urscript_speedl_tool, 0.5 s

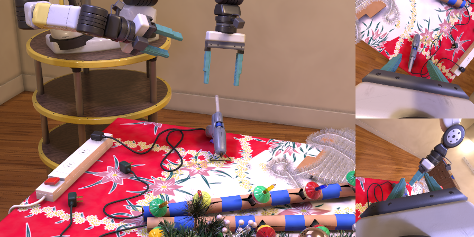R -25 493 1652, 78 40 48, 56 -78 -27, 60. L 124 612 1672, -9 96 -27, -98 -13 -12, 81. Camera 825, 0 40 92, 100 1 0

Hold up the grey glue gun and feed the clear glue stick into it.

halt
